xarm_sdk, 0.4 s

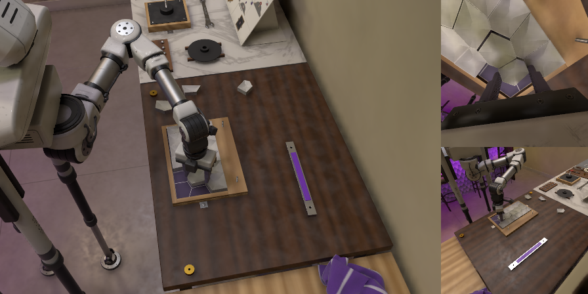R 567 19 41, 0 0 -100, 91 -42 0, 55. Base. Camera 574 -752 1154, 5 62 -78, 100 -8 0
arm.set_servo_cartesian([567.2, 18.8, 41.5, -179.9, -0.2, 65.1])
arm.set_gripper_position(428)
base.move(0.0, 0.0, 0.0)

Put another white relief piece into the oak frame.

arm.set_servo_cartesian([567.6, 18.7, 41.3, -179.8, -0.2, 64.8])
arm.set_gripper_position(537)
base.move(-0.1, 0.2, 0.0)
